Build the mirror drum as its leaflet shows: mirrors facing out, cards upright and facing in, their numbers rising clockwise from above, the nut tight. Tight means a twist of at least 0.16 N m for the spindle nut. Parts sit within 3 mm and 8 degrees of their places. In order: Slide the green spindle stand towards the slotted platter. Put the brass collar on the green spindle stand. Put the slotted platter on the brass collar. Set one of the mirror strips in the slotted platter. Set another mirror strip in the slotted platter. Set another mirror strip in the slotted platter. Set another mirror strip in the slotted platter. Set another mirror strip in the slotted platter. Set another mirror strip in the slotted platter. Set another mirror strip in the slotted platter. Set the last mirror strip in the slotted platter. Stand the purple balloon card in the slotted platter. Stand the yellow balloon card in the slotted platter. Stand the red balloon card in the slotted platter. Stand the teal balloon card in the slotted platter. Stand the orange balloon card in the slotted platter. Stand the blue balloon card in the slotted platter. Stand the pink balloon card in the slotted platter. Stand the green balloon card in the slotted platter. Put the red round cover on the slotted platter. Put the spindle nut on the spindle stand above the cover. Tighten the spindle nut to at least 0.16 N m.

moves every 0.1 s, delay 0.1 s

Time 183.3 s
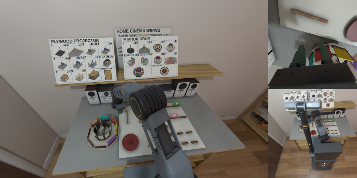C539 R476656374499600503552503415038e513562309 E494539

R558506523501508500500
R557505522501509500500
R557505522501509500500
R558505523501509500500
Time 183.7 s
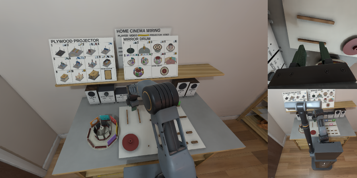C539 R504658385499600504539504408038e526562315 E494539

R559506523501509500500
R559506522501509500500
R557505522501509500500
R557505522501509500500
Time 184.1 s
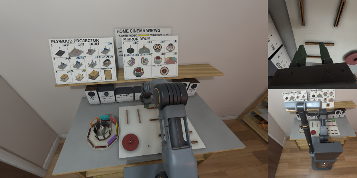C539 R527660393499600505528505404038e534565319 E494539

R557505522501509500500
R553507521501508500500
R546509518501507500500
R531511512500504500500
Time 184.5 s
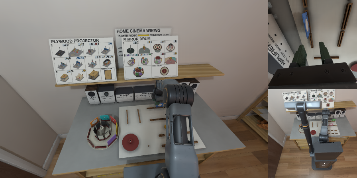C539 R553663403499600506514507401038e547574326 E494539

R517511507500502500500
R506507504501501500500
R501503501
R500500500
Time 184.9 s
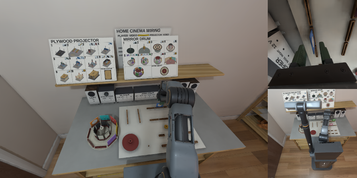C539 R560667406499600507511507401038e549577328 E494539

hold
R500501500500500500492
R499507500499500500500
R499515501498500500482
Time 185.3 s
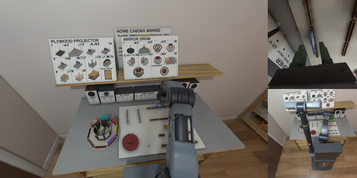C539 R560668406499600507511507401038e549578329 E494539

R499522501497500499500
R499525500497500499500
R499522501497500500500
R500517501497500500500
